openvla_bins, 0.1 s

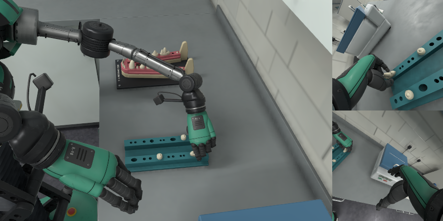R -113 139 530, -3 70 71, 100 5 -1, 96, tips 15 -12 123, 21 106 124, 4 106 125, -13 107 122, -28 104 102. L 98 128 943, 15 68 71, -11 -71 70, 13, tips 15 -27 125, 15 -67 126, 6 -43 74, -10 -40 66, -22 -39 59. Camera 800, 3 -70 -71

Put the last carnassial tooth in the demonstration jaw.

128 128 128 128 128 128 255 128 128 128 128 128 128 128 128 128 128 128 128 128 128 128 128 128 128 128 128 128 11 128 128 128 128 129 128 128 128 128 128 128 128 128 128 128
